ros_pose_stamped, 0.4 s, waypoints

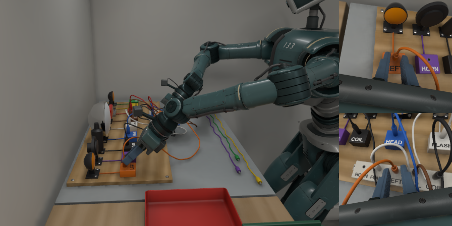R 571 20 62, 65 29 -70, 42 -91 1, 21. L 642 321 62, 70 -6 -72, -9 -100 0, 21. Base. Camera 514 1242 494, 1 -95 -30, -100 -1 0
right_pose: {position: {x: 0.5712, y: 0.0195, z: 0.0619}, orientation: {x: -0.900, y: -0.201, z: -0.378, w: 0.079}}
right_gripper: {position: 0.0213}
left_pose: {position: {x: 0.6423, y: 0.3212, z: 0.0622}, orientation: {x: 0.925, y: -0.040, z: 0.377, w: 0.018}}
left_gripper: {position: 0.0212}
base: {forward: 0.0000, left: 0.0000, turn_left: 0.000}

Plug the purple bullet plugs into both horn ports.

right_pose: {position: {x: 0.5140, y: -0.0670, z: 0.1341}, orientation: {x: -0.909, y: -0.324, z: -0.262, w: 0.004}}
left_pose: {position: {x: 0.5562, y: 0.3077, z: 0.1365}, orientation: {x: 0.949, y: -0.184, z: 0.250, w: -0.049}}
base: {forward: -0.0001, left: 0.0000, turn_left: 0.000}
